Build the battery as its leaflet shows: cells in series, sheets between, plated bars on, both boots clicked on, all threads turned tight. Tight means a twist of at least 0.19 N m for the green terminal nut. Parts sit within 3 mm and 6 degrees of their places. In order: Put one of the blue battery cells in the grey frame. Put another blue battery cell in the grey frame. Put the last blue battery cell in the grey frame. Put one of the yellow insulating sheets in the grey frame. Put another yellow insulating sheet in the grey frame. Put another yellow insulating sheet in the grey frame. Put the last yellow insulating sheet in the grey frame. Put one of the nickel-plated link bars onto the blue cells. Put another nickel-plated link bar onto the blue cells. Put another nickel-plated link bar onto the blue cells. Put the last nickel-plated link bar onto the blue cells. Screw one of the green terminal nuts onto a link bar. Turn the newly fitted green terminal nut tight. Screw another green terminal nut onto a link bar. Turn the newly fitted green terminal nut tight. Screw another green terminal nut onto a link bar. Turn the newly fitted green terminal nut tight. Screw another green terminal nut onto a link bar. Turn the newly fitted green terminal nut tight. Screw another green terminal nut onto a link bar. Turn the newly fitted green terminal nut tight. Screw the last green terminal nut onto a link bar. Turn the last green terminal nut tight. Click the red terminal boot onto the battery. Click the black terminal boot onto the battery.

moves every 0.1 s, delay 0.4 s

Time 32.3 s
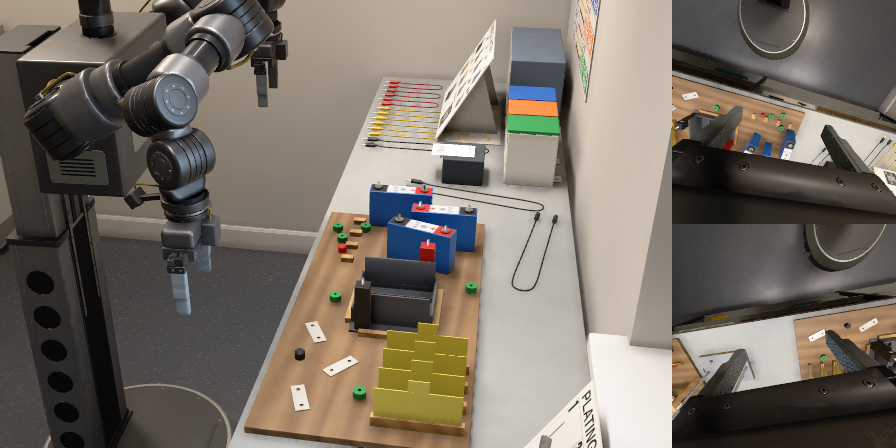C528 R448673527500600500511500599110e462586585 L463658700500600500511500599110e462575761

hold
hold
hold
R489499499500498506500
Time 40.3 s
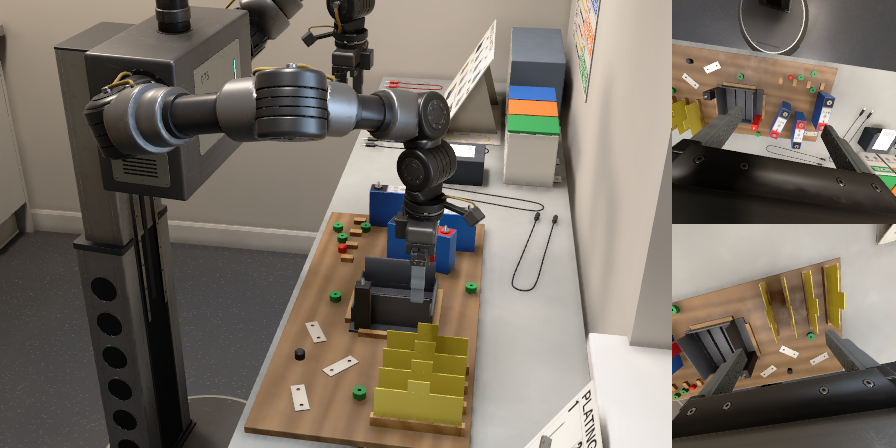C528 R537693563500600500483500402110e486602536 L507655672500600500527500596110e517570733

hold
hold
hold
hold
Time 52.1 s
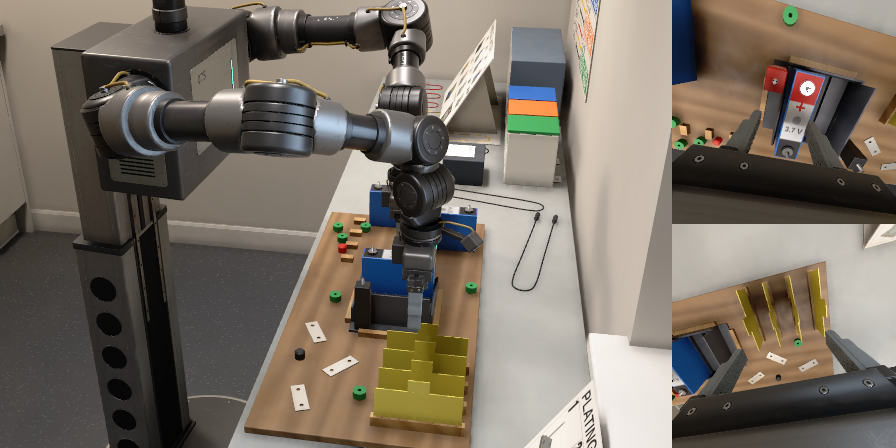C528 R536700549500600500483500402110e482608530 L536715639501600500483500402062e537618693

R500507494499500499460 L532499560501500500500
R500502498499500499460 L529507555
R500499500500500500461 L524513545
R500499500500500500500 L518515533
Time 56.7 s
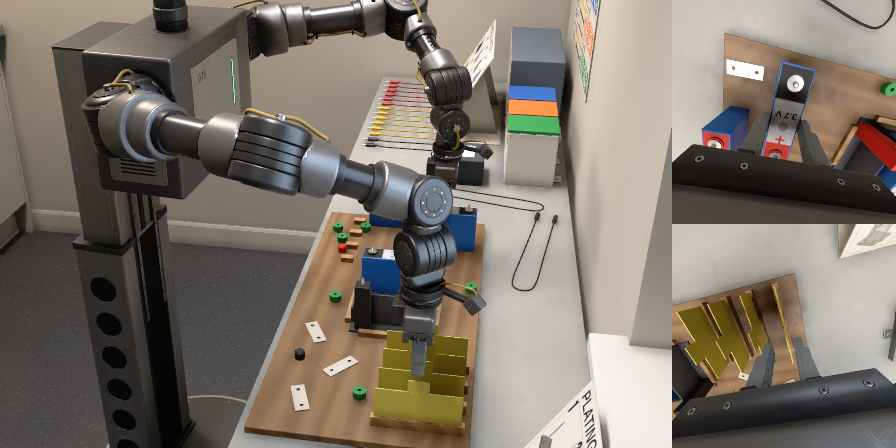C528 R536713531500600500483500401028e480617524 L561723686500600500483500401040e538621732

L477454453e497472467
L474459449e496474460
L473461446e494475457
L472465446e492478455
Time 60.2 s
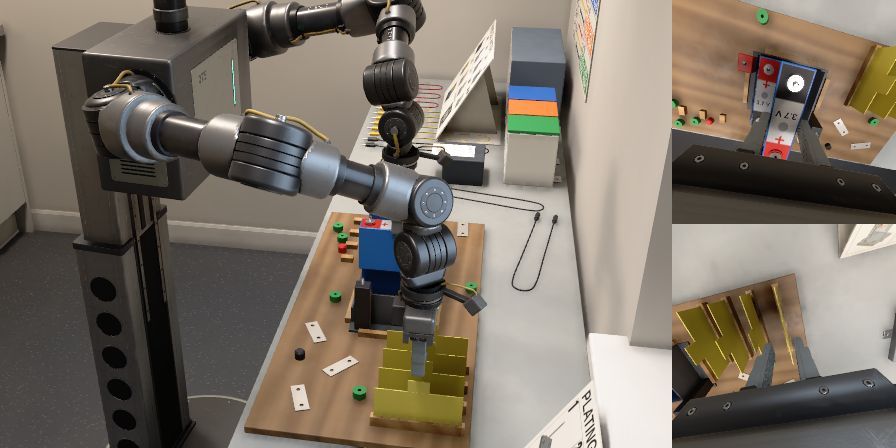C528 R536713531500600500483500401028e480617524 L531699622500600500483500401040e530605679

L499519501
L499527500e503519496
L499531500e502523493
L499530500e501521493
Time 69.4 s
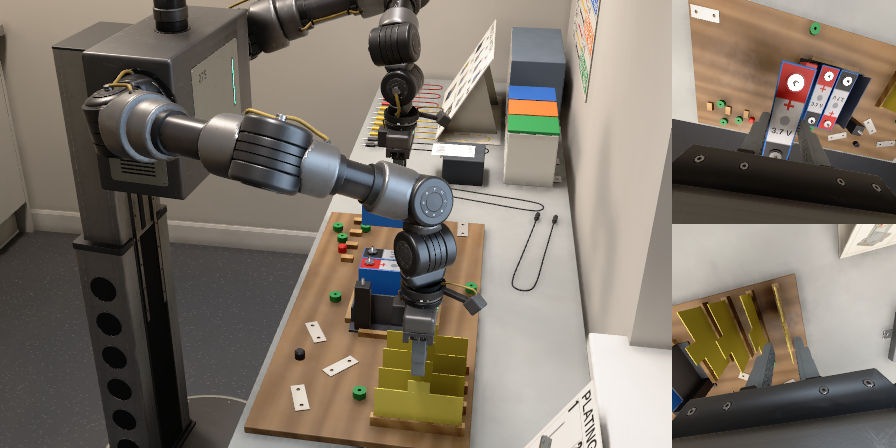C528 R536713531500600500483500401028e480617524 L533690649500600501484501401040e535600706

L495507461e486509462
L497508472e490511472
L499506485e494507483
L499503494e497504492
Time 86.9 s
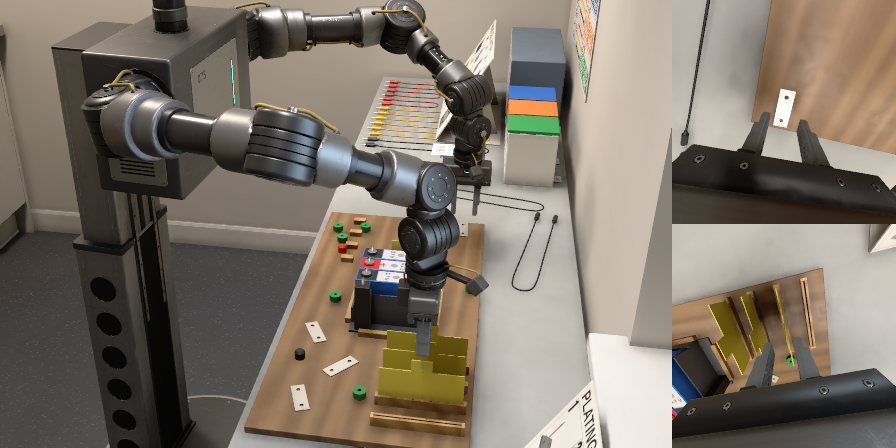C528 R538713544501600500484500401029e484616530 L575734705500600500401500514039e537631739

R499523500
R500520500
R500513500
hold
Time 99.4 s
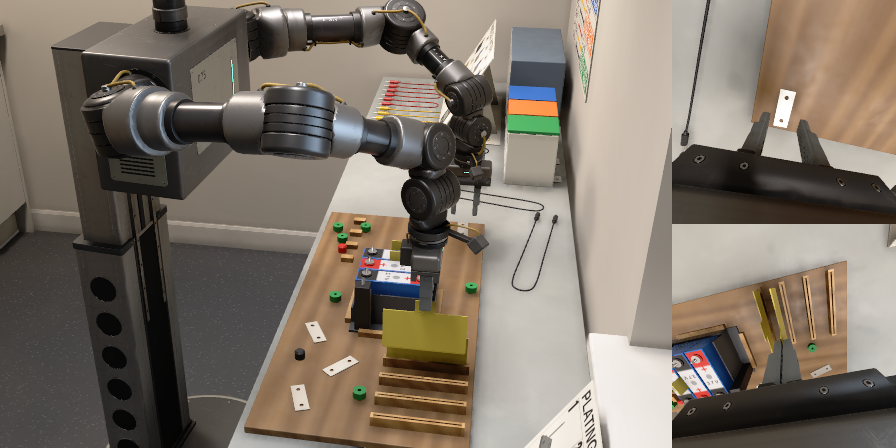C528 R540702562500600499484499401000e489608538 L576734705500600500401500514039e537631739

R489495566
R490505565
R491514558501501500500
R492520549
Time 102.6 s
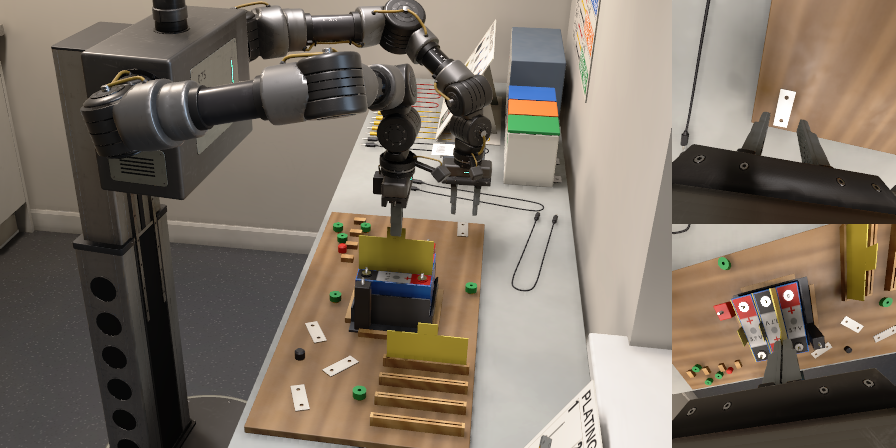C528 R530699616500600500483500401000e501607568 L576734705500600500401500514039e537631739

R500532499
R500529500
R499524499
R500515500
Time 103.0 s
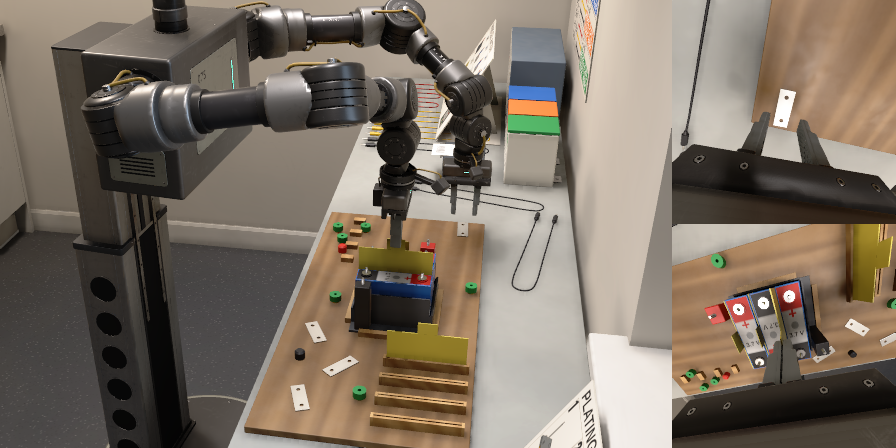C528 R530707616500600500483500401000e502611568 L576734705500600500401500514039e537631739

R500508500
hold
hold
R499501500500499500514
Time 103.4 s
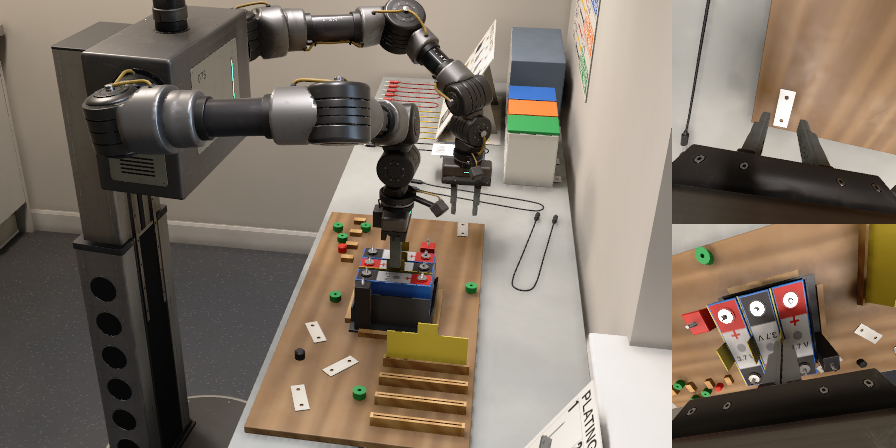C528 R530718616500600500483500401000e503619569 L576734705500600500401500514039e537631739

hold
R499501500500500500500
hold
R500499500
hold
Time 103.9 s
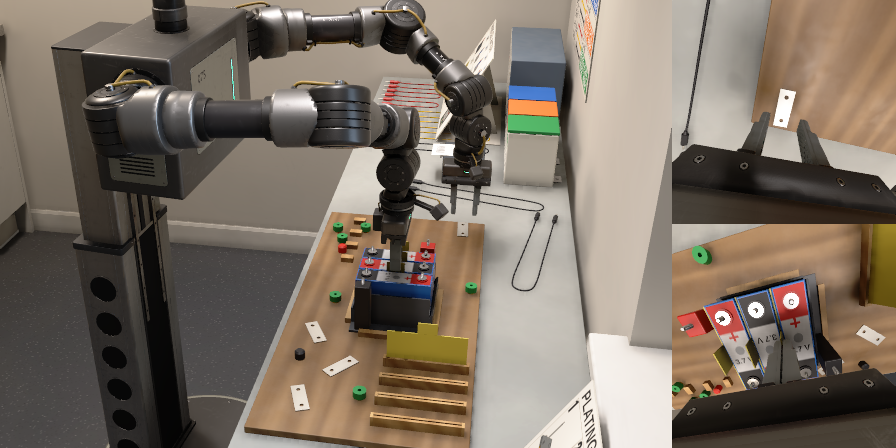C528 R530719616500600500483500401003e503621569 L575734705500600500401500514039e537631739

hold
hold
R500496499
R500491497500500500514
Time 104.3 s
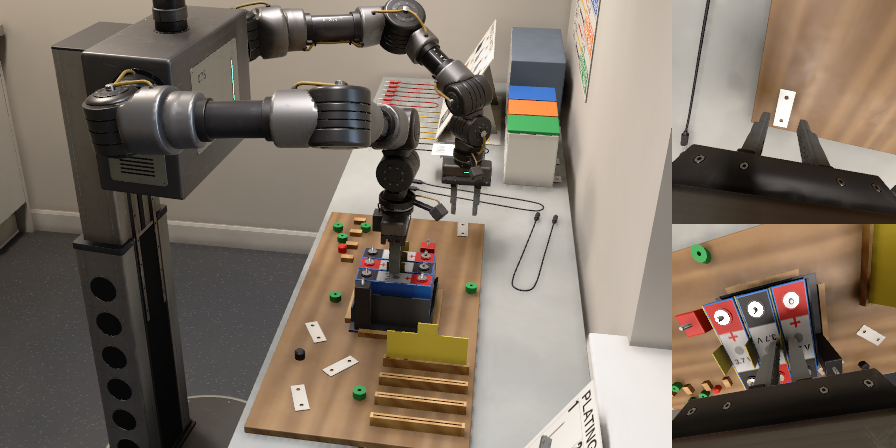C528 R530719616500600500483500401015e503621569 L575734705500600500401500514039e537631739

R502483490
R505476481
R509472468
R512473456
R515479444
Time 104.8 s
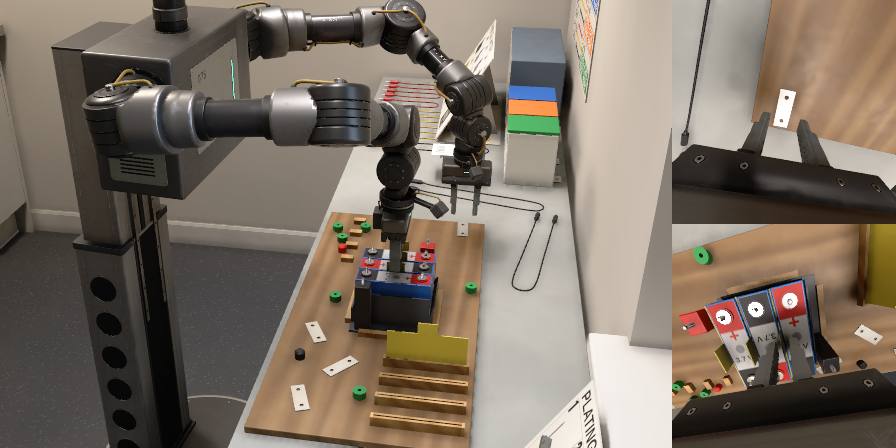C528 R530717616500600500483500401024e503620569 L576734705500600500401500514039e537631739

R517487437e485488467
R517500437e487496471
R516509441
R513517452
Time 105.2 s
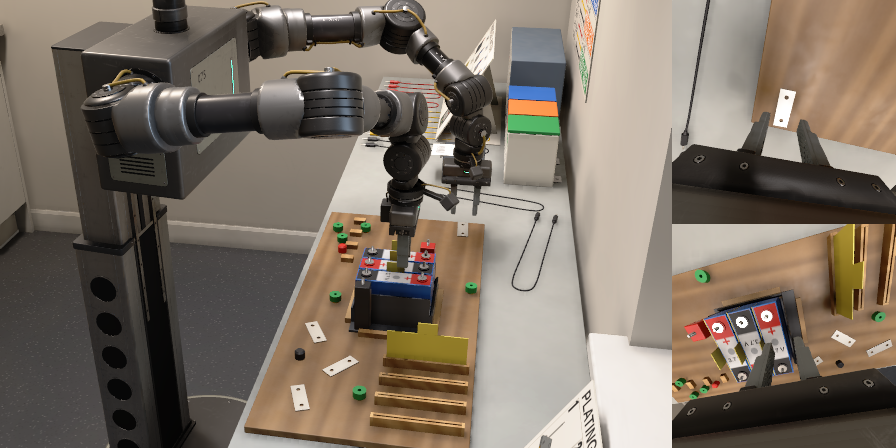C528 R534707602500600500483500401029e500613561 L575734705500600500401500514039e537631739

R509519465
R505517479
R503512490
hold
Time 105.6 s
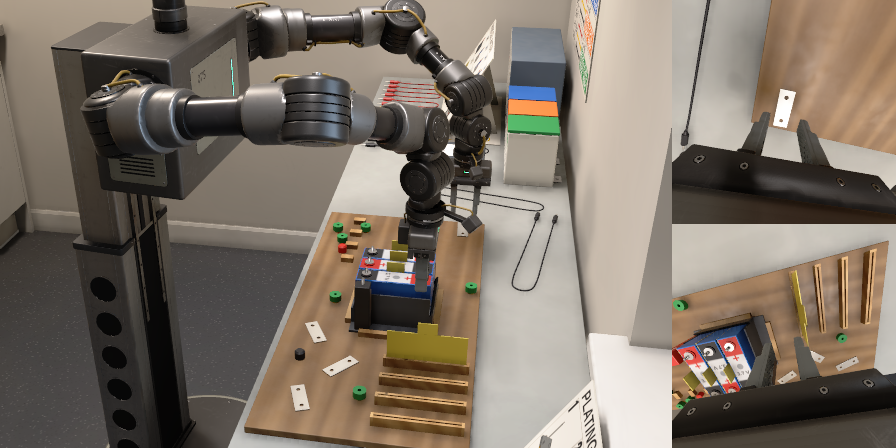C528 R541707579500600500483500401029e495610549 L575734705500600500401500514039e537631739

hold
hold
R499506500
R499512500500499500500
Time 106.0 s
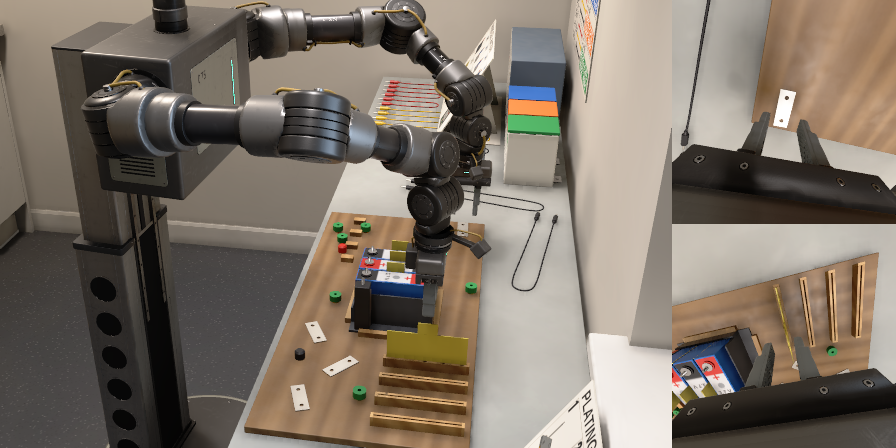C528 R543713571500600500483500401029e494615546 L576734705500600500401500514039e537631739

R499521500
R500524500
R500521500
R500513501
hold
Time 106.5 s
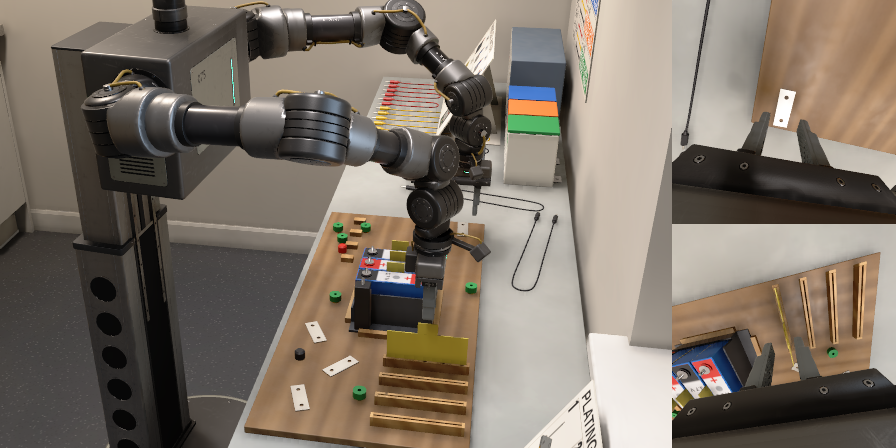C528 R543715571500600500483500401029e495617546 L575734705500600500401500514039e537631739

hold
R500500500
hold
hold
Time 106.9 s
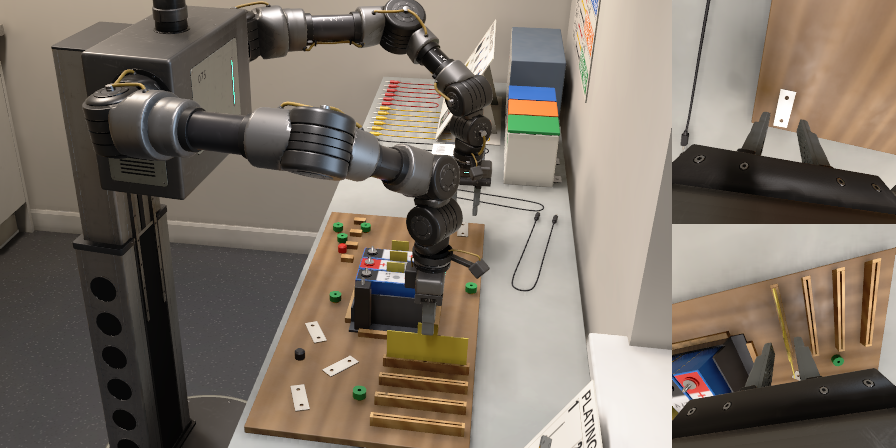C528 R543723572500600500484500401029e496622546 L576734705500600500401500514039e537631739

R499500500500500500472
hold
hold
hold
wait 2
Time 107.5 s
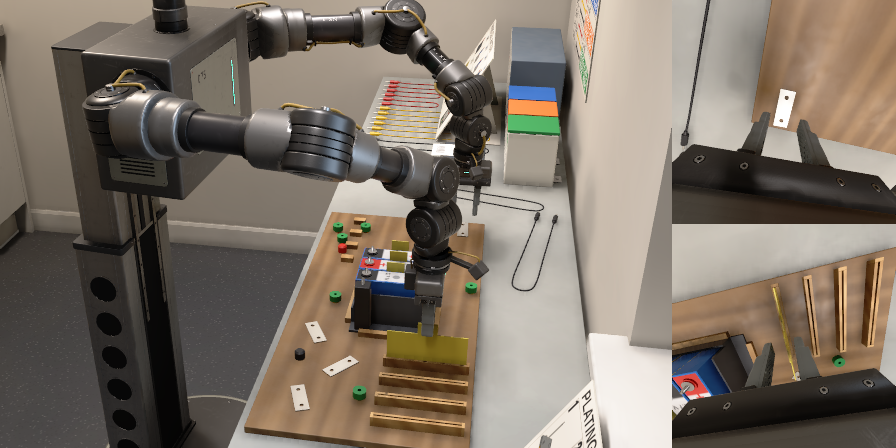C528 R543723572500600500484500401029e496623547 L576734705500600500401500514039e537631739

hold
hold
R500496500
R500490500
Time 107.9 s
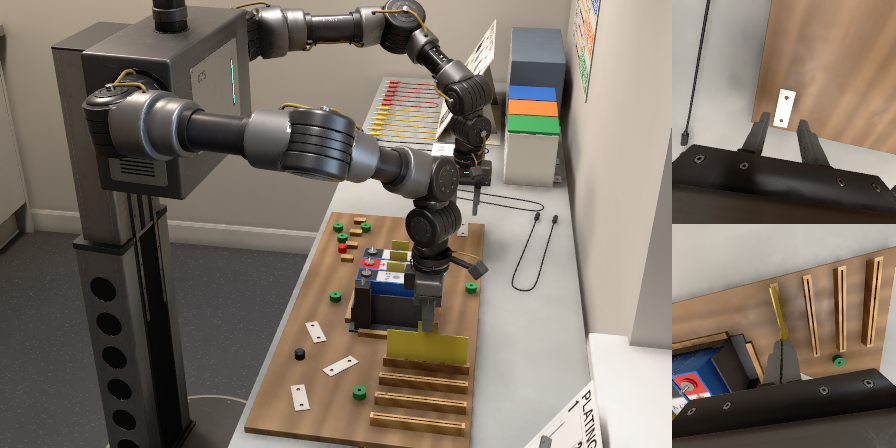C528 R543723572500600500484500401000e496623546 L575734705500600500401500514039e537631739

R500479501
R498468503
R497454508
R494445513e492459501
R491441523e492458505
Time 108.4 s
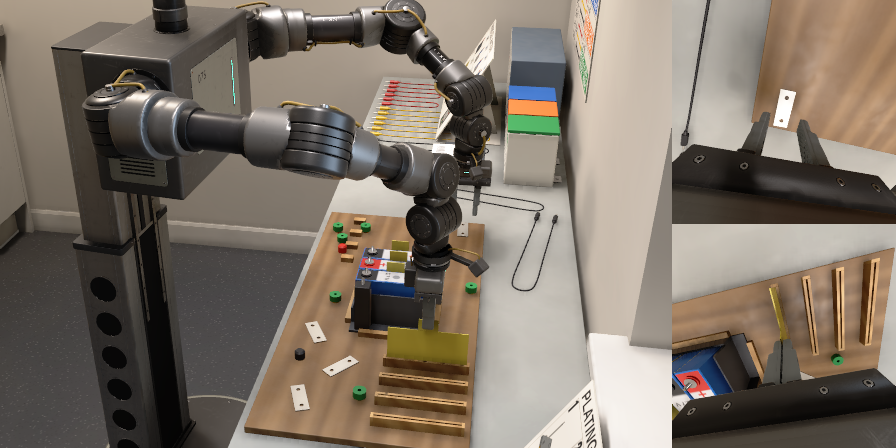C528 R543721572500600500484500401000e496622546 L576734705500600500401500514039e537631739

R486443532e493459510
R482456544e497470514
R479471551
R478490552
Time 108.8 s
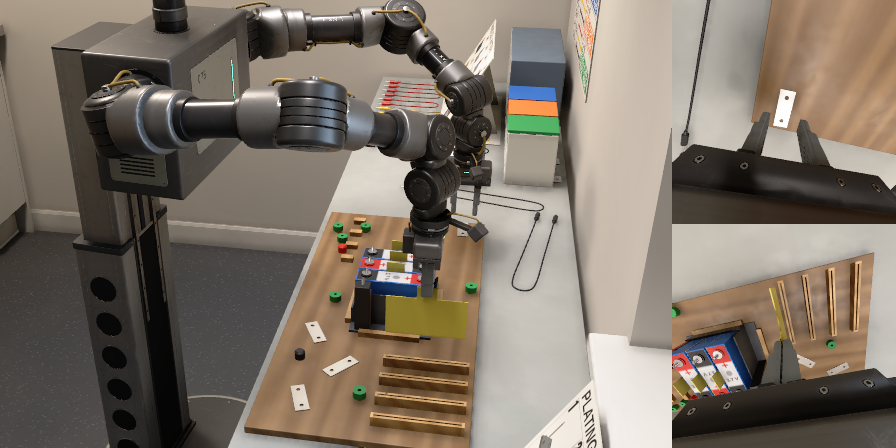C528 R541703575500600500484500401000e493611545 L576734705500600500401500514039e537631739

R480504547
R484515537
R489519526
R494516514
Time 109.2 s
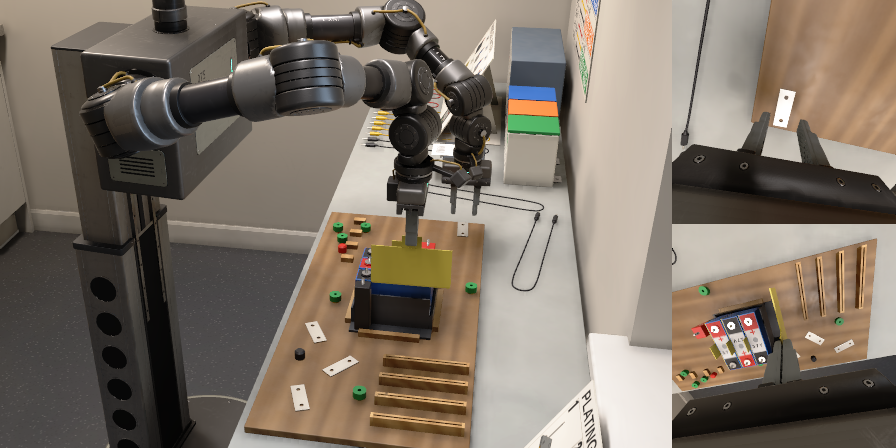C528 R534688592500600500484500401000e492598550 L575734705500600500401500514039e537631739

R497511507
hold
hold
R500500500
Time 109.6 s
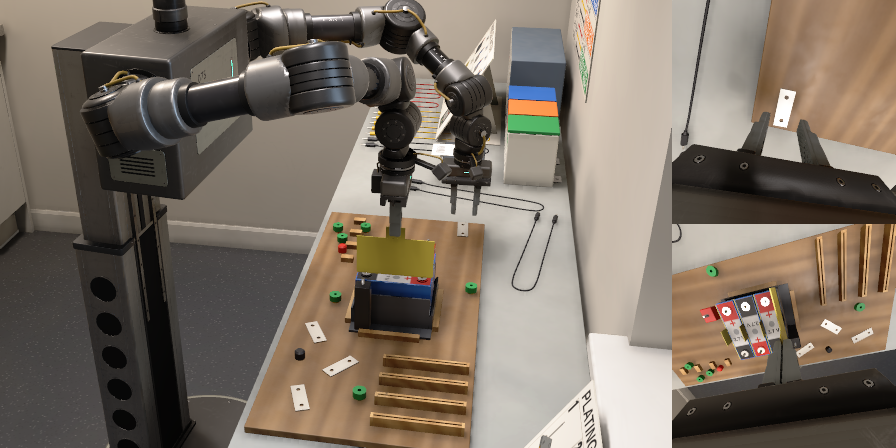C528 R529693605500600499484499401000e496601557 L576734705500600500401500514039e537631739

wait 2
R500501499500501500500
R500502499
R500505499
R500506500
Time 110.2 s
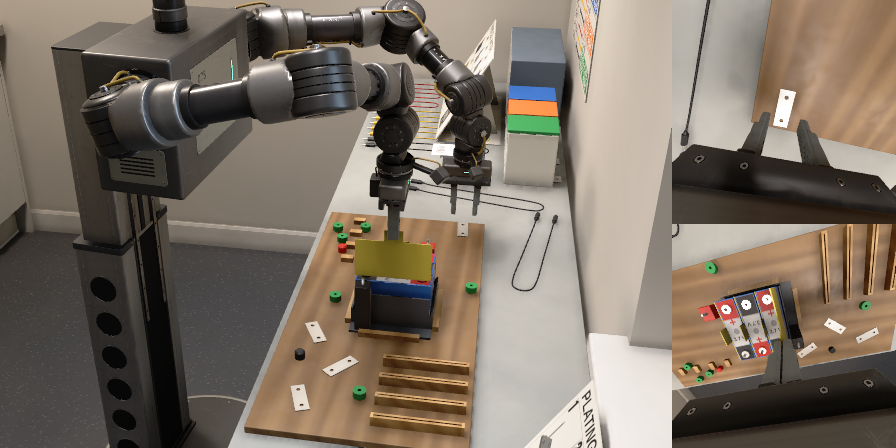C528 R528695606500600500484500401000e497603559 L575734705500600500401500514039e537631739

R500507500
R500507500
R500505500
R500503500
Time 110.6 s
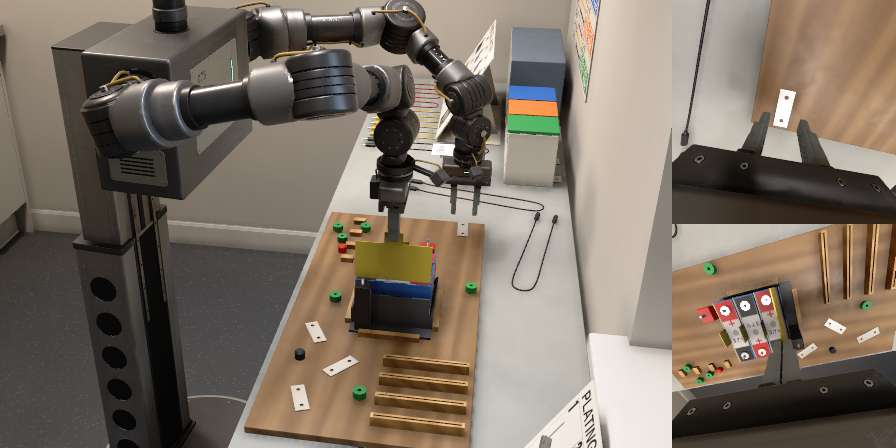C528 R528696606500600500483500401000e497604558 L575734705500600500401500514039e537631739

hold
hold
hold
R499504500
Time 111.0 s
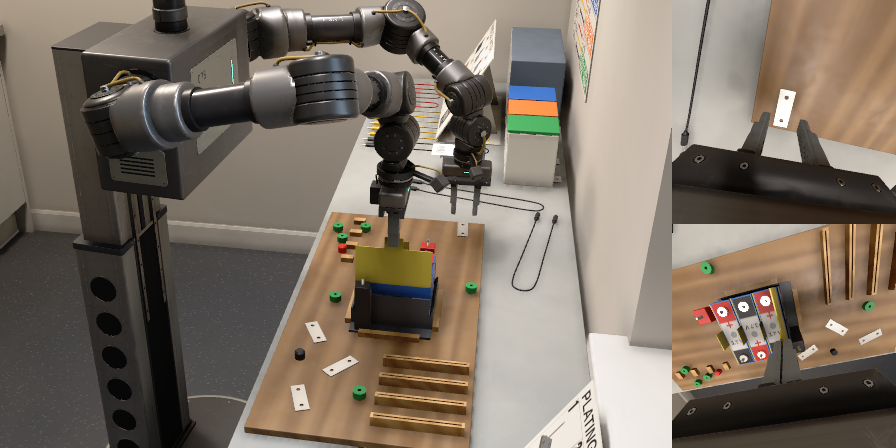C528 R528699606500600500483500401000e498605558 L576734705500600500401500514039e537631739

R499510500
R500519500
R500526500
R500531500
R500532500
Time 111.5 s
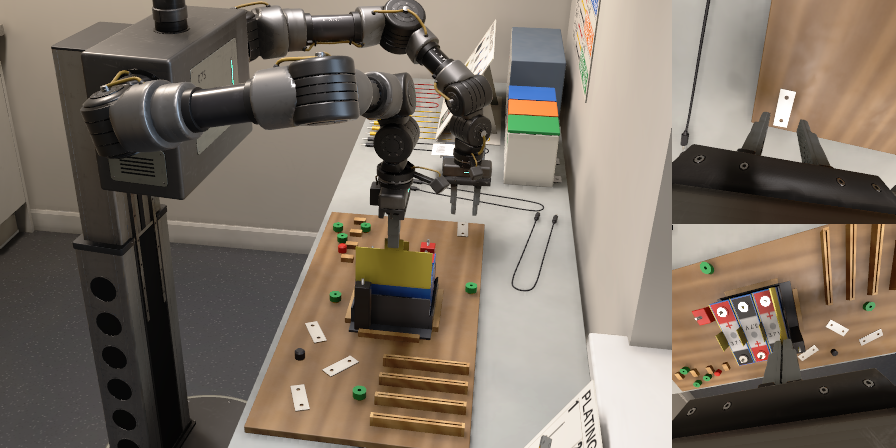C528 R528700606500600500483500401000e498606558 L575734705500600500401500514039e537631739

R500529500e504517503
R500523500
R500514499
R499508500
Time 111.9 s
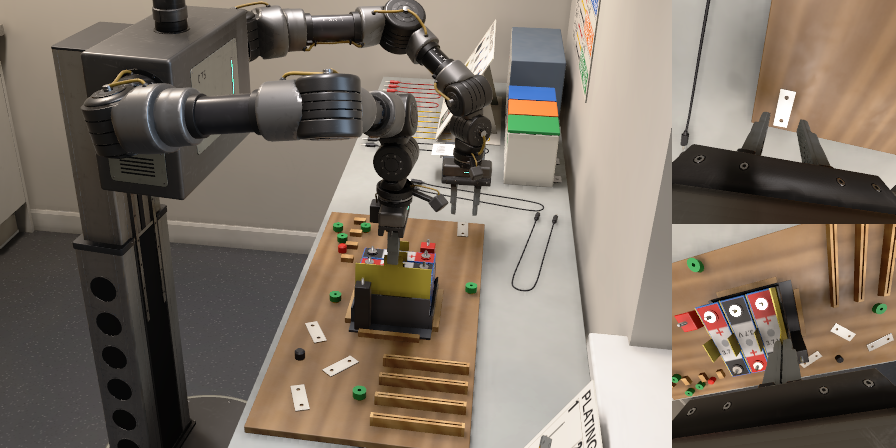C528 R528710606500600500483500401000e499613559 L576734705500600500401500514039e537631739

hold
R500501500
hold
hold
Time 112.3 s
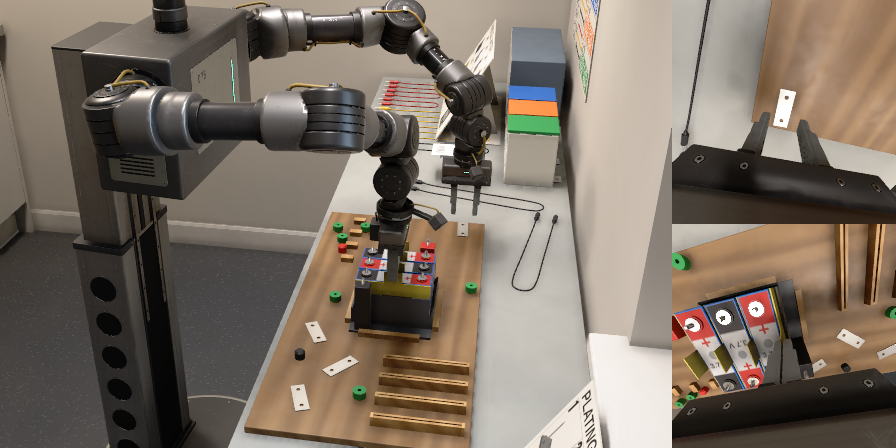C528 R528718606500600500483500401000e501619560 L576734705500600500401500514039e537631739

hold
R500500500500500500514
hold
hold
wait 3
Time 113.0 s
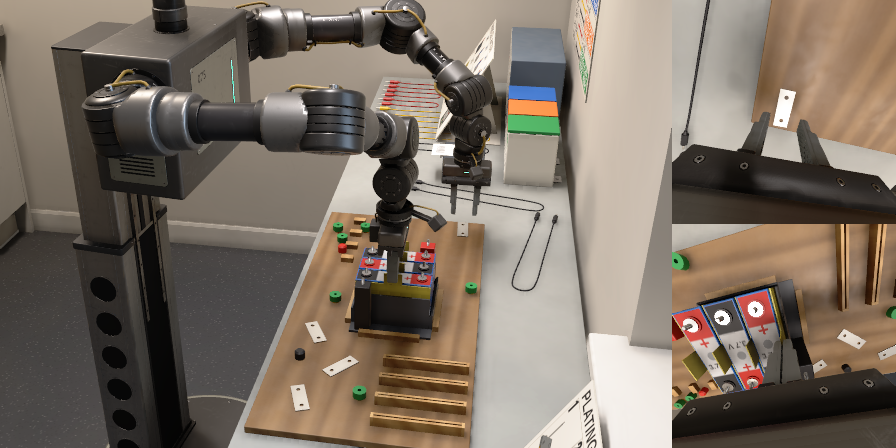C528 R528719606500600500483500401000e501619560 L575734705500600500401500514039e537631739

R499496500 L500506500
R499491499500501500500 L500513500
R496484494500505499500 L500523499
R490480487500510500500 L500526499501499499500
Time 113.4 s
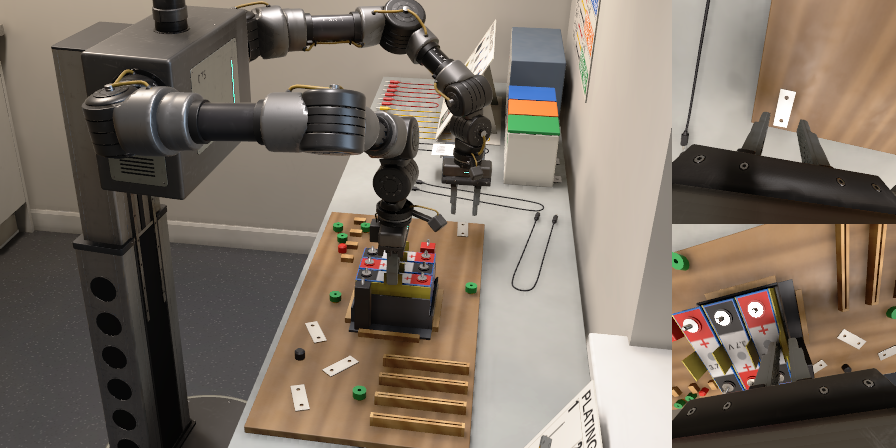C528 R528719606500600500483500401015e501619560 L575734705500600500401500514039e537631739

R481479477501517500500 L499523499
R474483467501523500500 L500514499
R465494456500528500500 L500506500
R460504449500530500500
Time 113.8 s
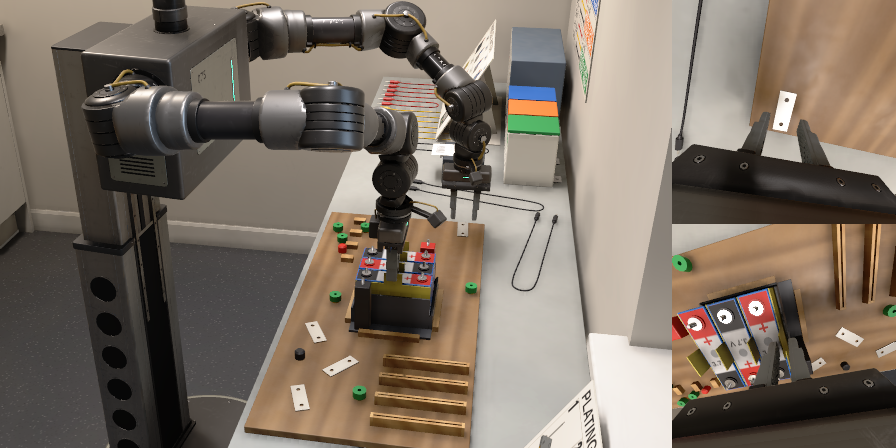C528 R528716605500600500481500402015e500617559 L576739705500600500401500514039e537634738

R457513447500530501500e466509445
R458518447500529501500e464512450
R458522447500528501500e460516451
R459525449500528500500e458520455
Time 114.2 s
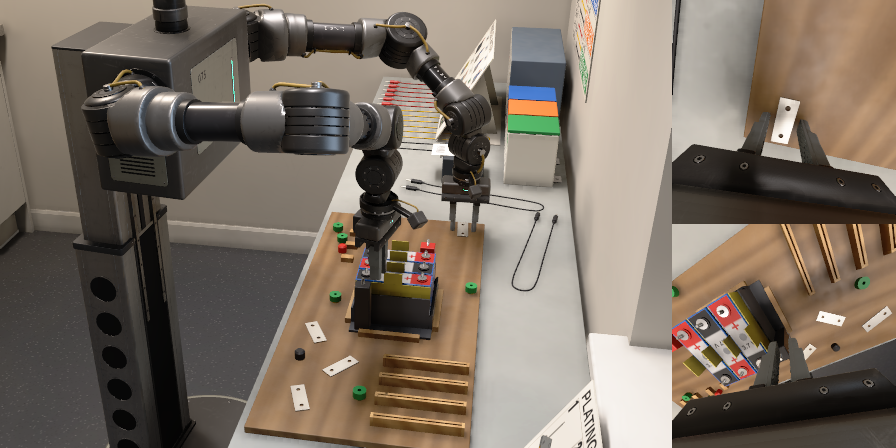C528 R519710593501600500455501411015e494614544 L576746705500600501401500513039e537639735

R461529452500528500500e456523458
R464533456500527500500e458525465
R470533463500524501500
R478529472500520500525
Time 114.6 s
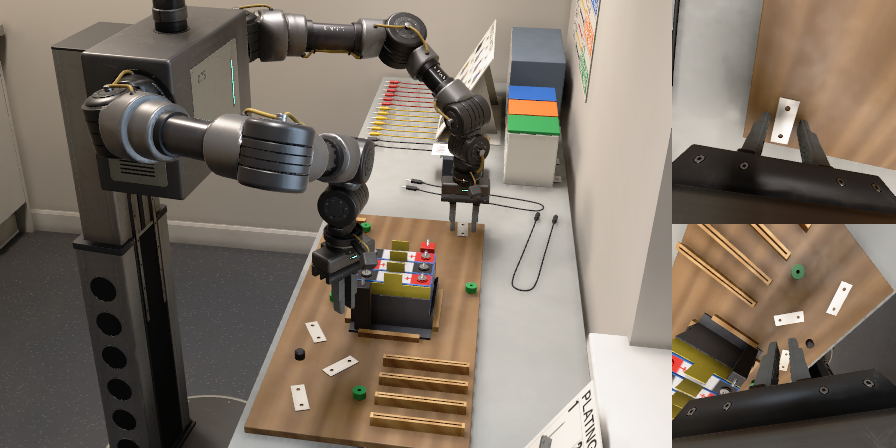C528 R503716573500600500424501435015e480619524 L576746705500600501401500513039e537639736

R486522482500514500500
R492515490500509500500
R497508496 L500500500
hold
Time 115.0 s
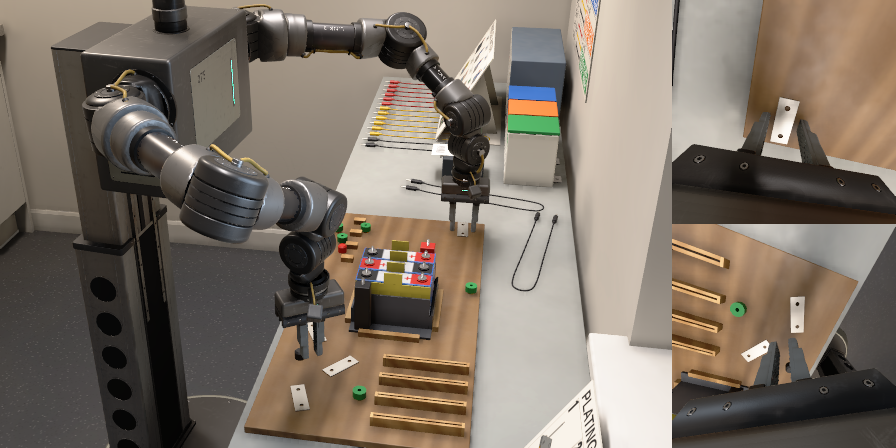C528 R490728555501600501406501467015e464628509 L575746705500600501401500513039e537639736

hold
hold
hold
hold
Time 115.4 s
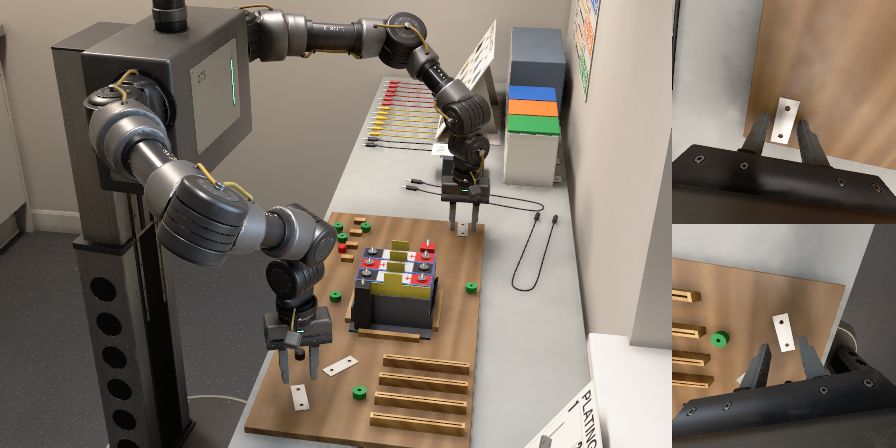C528 R486735550500600501402500481040e458633506 L576746705500600501401500513039e537639736

L500500500500500500461
hold
hold
hold
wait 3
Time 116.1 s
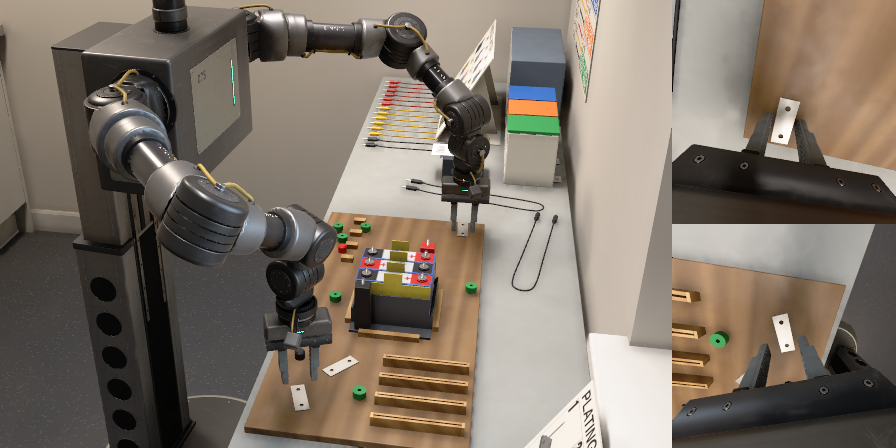C528 R486735550500600501402500480040e458633506 L576746705500600501401500513026e537639736

hold
L499496499
L498490496
L495481489
L492474480
L487466468
L482460457500501501500
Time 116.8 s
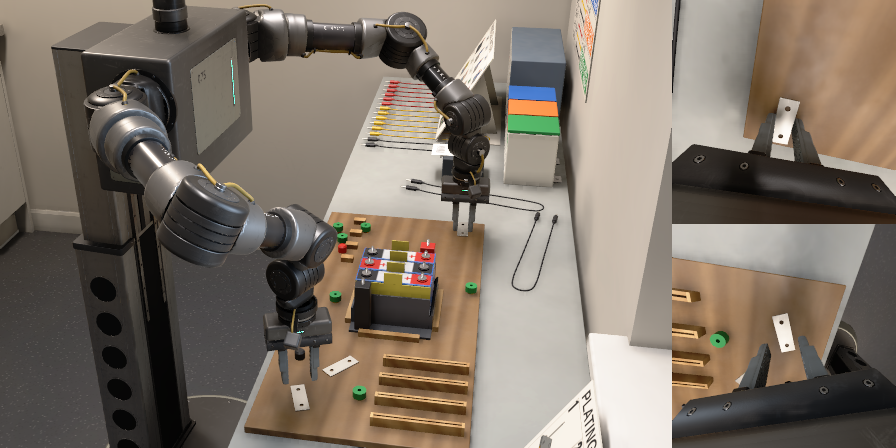C528 R486735550500600501402500480040e458633506 L575745704500600501401500513024e537639736

L477458447
L475461441500501501500
L473465437500501500500
L472469435
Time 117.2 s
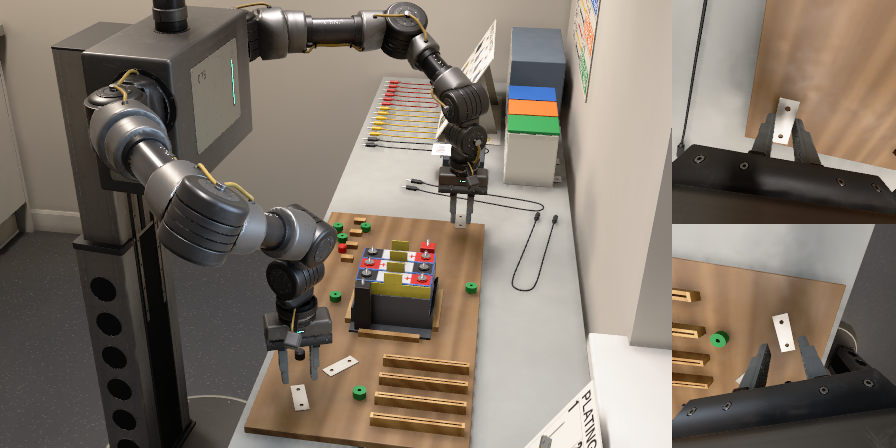C528 R486735550500600500402500480040e458633506 L572734695501600501401501513024e538633735

L471473433e500482448
L472476433500501501500e498486446
L473484438e495492446
L476492444
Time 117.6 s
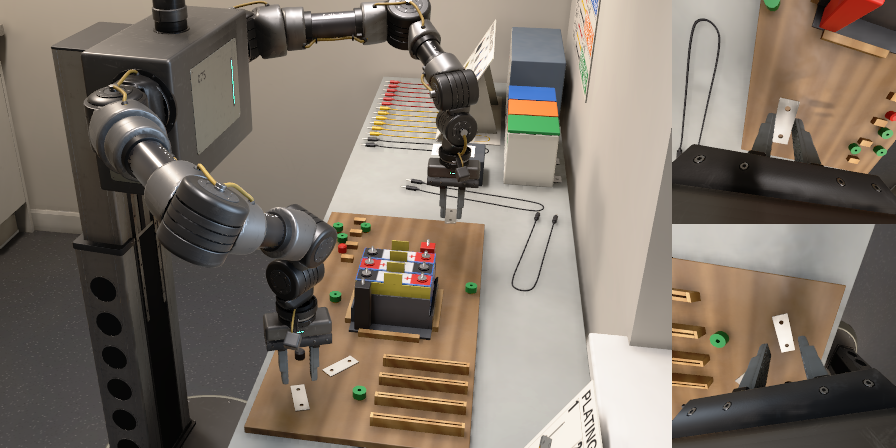C528 R486735550500600501402500480040e458633506 L563720672500600500401500515024e540624724

L481500457
L487503467499501500500
L492506481
L496506491
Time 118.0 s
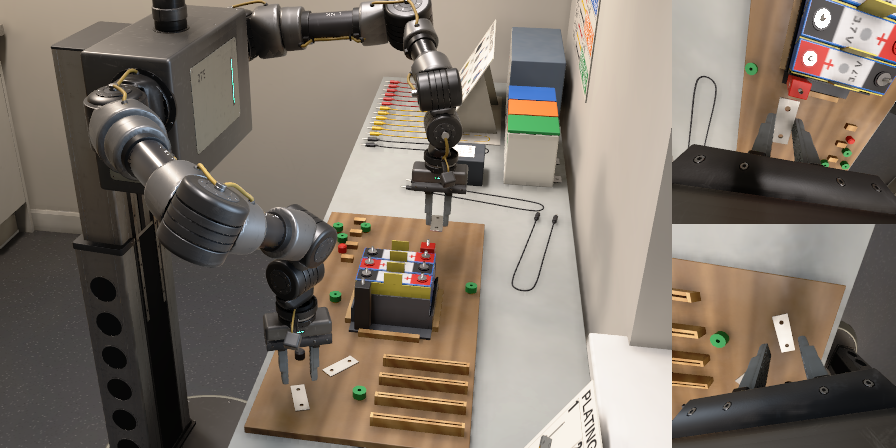C528 R486735550500600501402501480040e458633506 L552712647500600501401500516024e539619704

L499504498
hold
hold
hold
